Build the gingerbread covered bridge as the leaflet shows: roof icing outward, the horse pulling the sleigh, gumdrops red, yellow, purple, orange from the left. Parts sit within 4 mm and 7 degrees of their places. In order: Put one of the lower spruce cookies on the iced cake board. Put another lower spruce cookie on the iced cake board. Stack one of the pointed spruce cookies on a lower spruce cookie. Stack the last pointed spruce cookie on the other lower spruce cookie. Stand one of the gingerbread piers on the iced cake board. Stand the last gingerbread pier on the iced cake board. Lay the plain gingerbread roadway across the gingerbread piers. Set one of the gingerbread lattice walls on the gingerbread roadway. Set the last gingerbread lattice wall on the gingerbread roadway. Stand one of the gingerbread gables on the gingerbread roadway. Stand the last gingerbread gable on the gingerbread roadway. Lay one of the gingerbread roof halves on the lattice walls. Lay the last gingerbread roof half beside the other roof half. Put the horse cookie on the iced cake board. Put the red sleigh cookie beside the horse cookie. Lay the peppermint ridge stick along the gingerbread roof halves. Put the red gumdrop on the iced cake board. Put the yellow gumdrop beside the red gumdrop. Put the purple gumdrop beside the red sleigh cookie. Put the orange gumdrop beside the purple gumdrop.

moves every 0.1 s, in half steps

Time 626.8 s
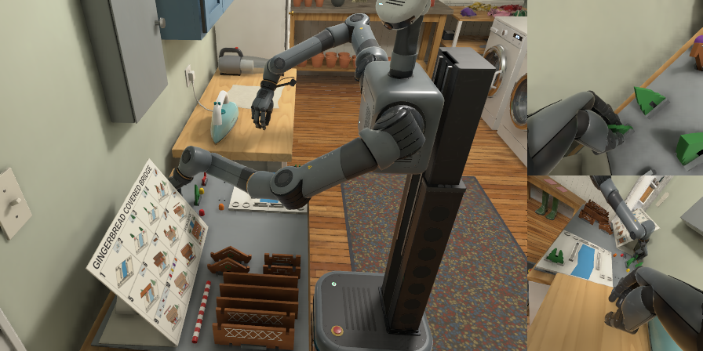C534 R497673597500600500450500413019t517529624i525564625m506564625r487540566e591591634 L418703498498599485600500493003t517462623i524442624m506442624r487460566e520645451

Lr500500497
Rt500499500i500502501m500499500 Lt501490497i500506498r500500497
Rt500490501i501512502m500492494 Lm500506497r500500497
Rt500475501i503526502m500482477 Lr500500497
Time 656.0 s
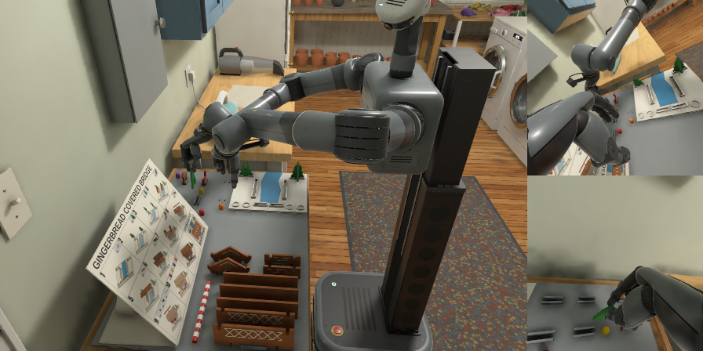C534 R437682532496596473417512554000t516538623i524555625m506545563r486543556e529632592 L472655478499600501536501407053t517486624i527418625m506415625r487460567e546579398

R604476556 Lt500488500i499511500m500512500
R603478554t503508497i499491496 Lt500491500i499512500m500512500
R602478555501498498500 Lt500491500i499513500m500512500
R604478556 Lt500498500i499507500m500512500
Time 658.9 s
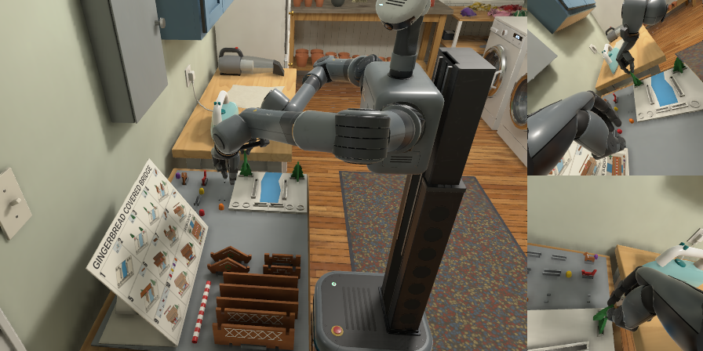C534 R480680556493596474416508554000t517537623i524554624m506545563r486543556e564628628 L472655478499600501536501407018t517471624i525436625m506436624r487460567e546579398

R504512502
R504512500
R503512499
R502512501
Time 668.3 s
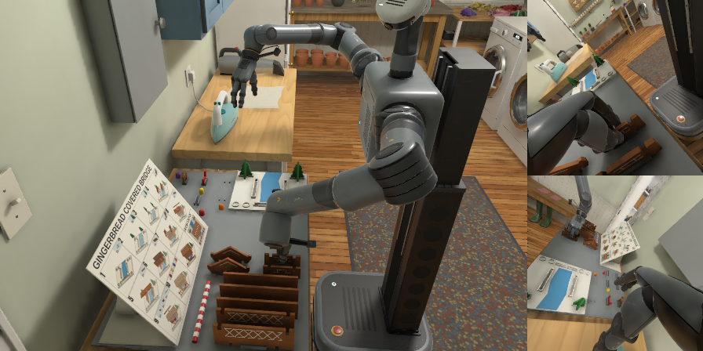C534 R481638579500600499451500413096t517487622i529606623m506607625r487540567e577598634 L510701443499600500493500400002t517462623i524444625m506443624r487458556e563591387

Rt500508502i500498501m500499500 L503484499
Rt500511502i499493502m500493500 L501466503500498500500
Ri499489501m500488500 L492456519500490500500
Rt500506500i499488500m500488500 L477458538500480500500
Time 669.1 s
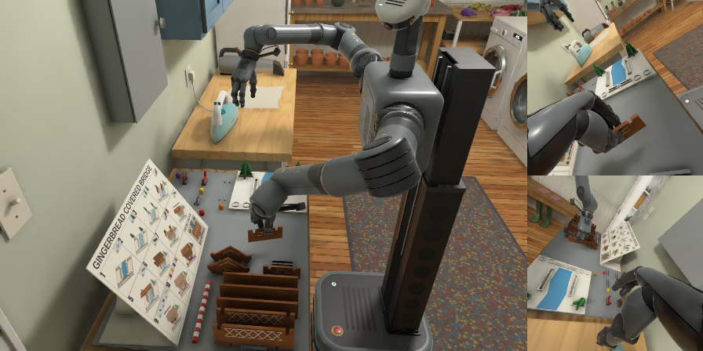C534 R480638579500600499451500413073t517502624i528591625m506592625r487540567e577598634 L496691462499600499526499403002t517462623i524444625m506443624r487458556e557589389

Rt500501500i500501500m500499500r500500501 L467500562499470502500e424500536
Rt500499500i500501500r500500501 L467500562501470503500e436524527
Rt500498499i500501500r500500501 L465502565501470503500e446552516
L464502567501468503500
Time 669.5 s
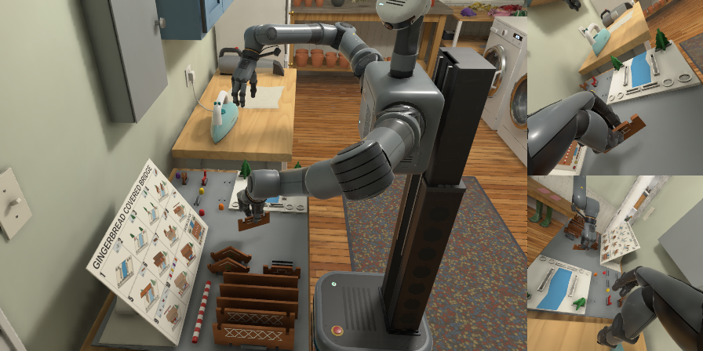C534 R481638579500600499451500413072t517503624i528591625m506591625r487540567e577598634 L488691476499600498547499412002t517462623i524444625m506443624r487458556e547593393

L463502578500462504500
L465502599500452504500
L479502614498442504500
L500500618498438504500e413580585
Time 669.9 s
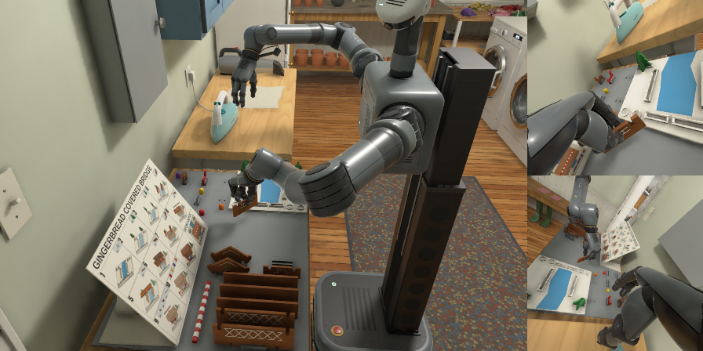C534 R481638579500600499451500413072t517502623i528591625m506591625r487540567e577598634 L481690497499600497577499436002t517462623i524444625m506443624r487458556e534609400

L515498620499438506500e415576606
L524498620499438506500e420570627
L527500615498442504500e432560643
L524500606496446503500e449552648
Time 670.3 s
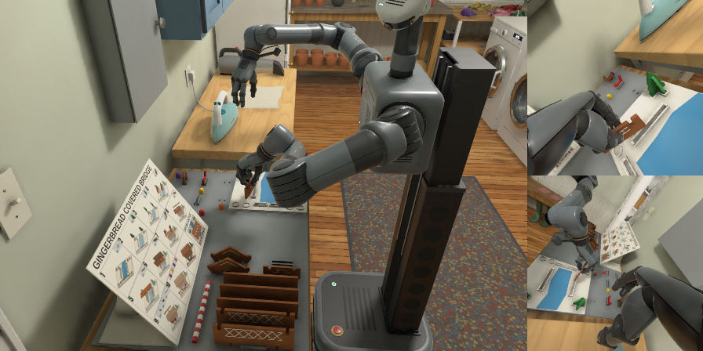C534 R481638579500600499451500413072t517502623i528591625m506591625r487540567e577598634 L485690523499600496597500476002t517462623i524444625m506443624r487458556e518623425

L521508582496458503500e471540621
L515520547498474504500e489528576
L510520519499488502500
hold
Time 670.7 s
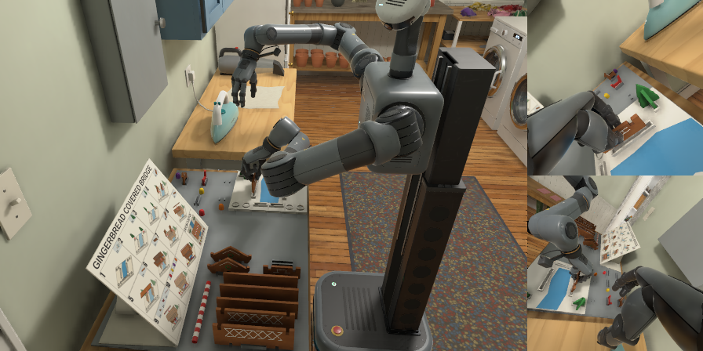C534 R481638579500600499451500413072t517502623i528591625m506591625r487540567e577598634 L487693532498600495600501493002t517462623i524444625m506443624r487458556e514630443

L503502499
hold
hold
L504504502501500503500
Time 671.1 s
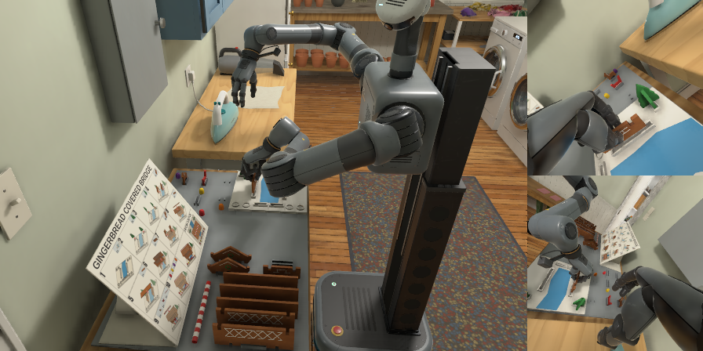C534 R481638579500600499451499413072t517502623i528591625m506591625r487540567e577598634 L487693532498600495600502493002t517462623i524444625m506443624r487458556e514630443

L504508502503500504500
L505508503503500504500
L504508505503500504500
L504510505
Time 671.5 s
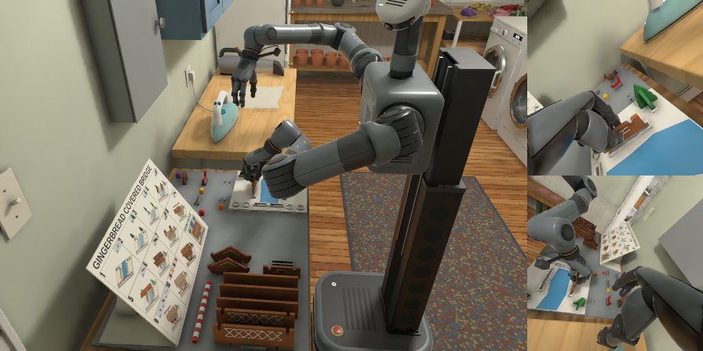C534 R481638579500600499451500413072t517502623i528591625m506591625r487540567e577598634 L487694533495600497600504493002t517462623i524444625m506443624r487458556e515631443

L504512502502500501500
L502510501
L503508504
L504508505502500501500
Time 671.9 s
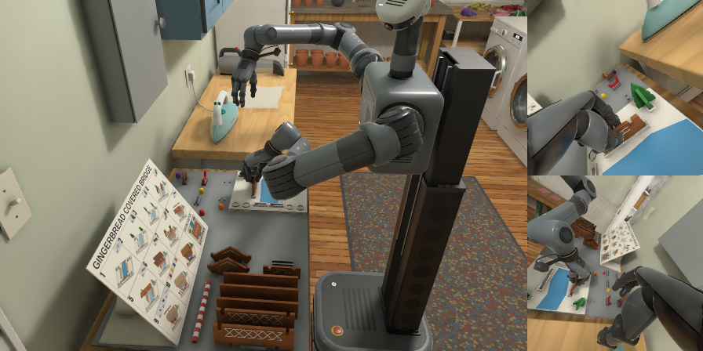C534 R481638579500600499451500413072t517502623i528591625m506591625r487540567e577598634 L487696534495600497600505493002t517462623i524444625m506443624r487458556e515632444

L503510499504500500500
L502510496507500499500
L503510495507500499500
L503508495507500499500
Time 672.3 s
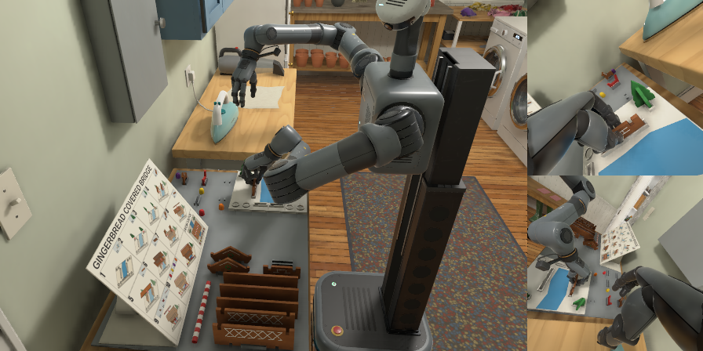C534 R481638579500600499451500413072t517502623i528591625m506591625r487540567e577598634 L487698534496600502600505494002t517462623i524444625m506443624r487458556e516634442

hold
hold
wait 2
L503504499
Lt503487496m500507497r500499500
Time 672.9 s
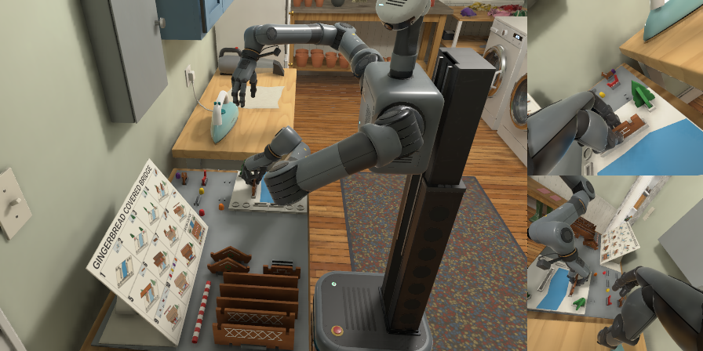C534 R481638579500600499451500413072t517502623i528591625m506591625r487540567e577598634 L487698534495600503600505494002t517462623i524444625m506443624r487458556e516634441

hold
L501504498
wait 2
Lt501493498i500504499m500503499
Lt500499500i500499500m500500501
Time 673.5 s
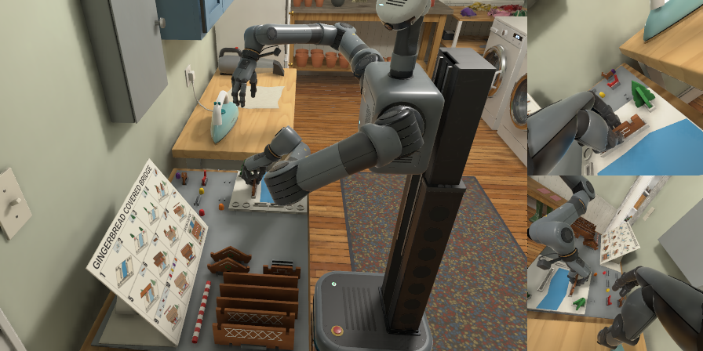C534 R481638579500600499451499413072t517502623i528591625m506591625r487540567e577598634 L487698533495600503600505494003t517463624i524443625m506443625r486457556e516634440

Lt500501500m500499500
Lt500502500i500498500m500498500
Lt500502500i500498500m500498499
Lt500502500i500497500m500497500
Lt500506500i501494500m500494500r500501504
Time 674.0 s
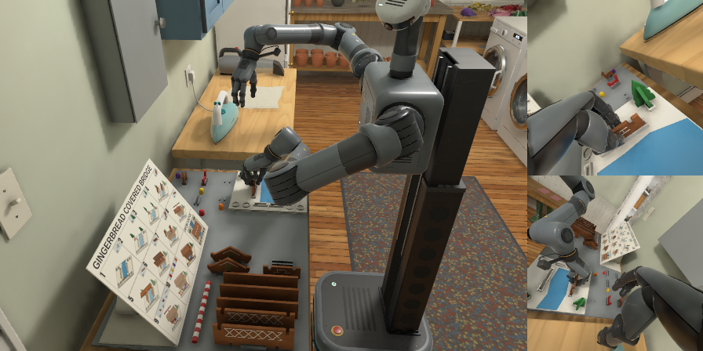C534 R481638579500600499451500413072t517502623i528591625m506591625r487540567e577598634 L487699533496600503600505494008t517465624i525441625m506440624r486457556e516634440

Lm500496500r500501505
Lr500501505
Lm500499500r500501505
Lr500501505
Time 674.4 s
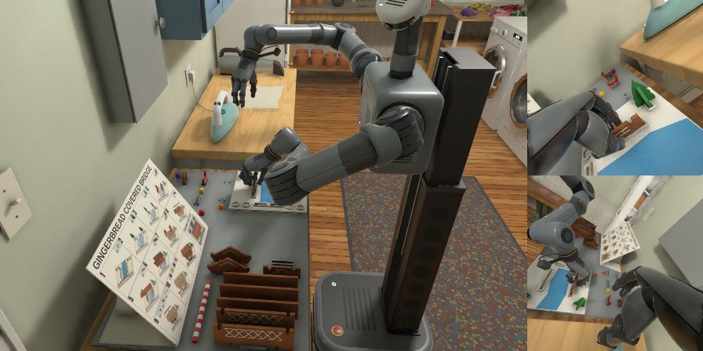C534 R481638579500600499451499413072t517502623i528591625m506591625r487540567e577598634 L487699533496600503600505494018t517470624i525436625m506436624r487459562e516634440

Lr500501504
L504492500
L504472500
L501458489500504500500e494472485
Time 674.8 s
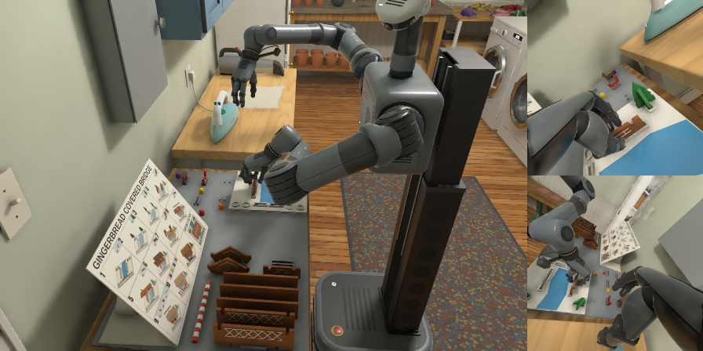C534 R481638579500600499451500413072t517502623i528591625m506591625r487540567e577598634 L487696533496600503600505494018t517471624i525436625m506436624r487460566e516633440

L499452472500512500500e498462458
L498462444501524498500e510458423
L497484410503538495500e533454384
L495500388504548493500e555450368
